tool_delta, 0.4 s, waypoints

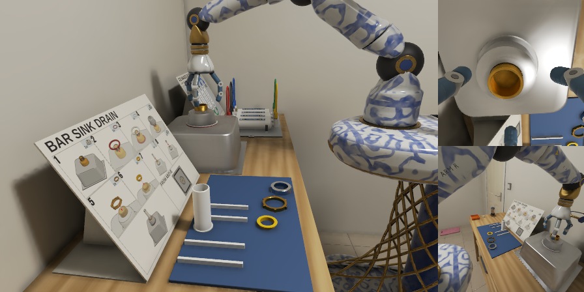R -66 187 968, -1 100 -1, 73 0 -68, 101, tips 0 -59 146, 50 29 146, -50 29 146. Base. Camera 1202, -1 35 94, 100 4 0

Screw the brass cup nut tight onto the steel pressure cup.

R473579499499500499474t500514500i488493500m512493500
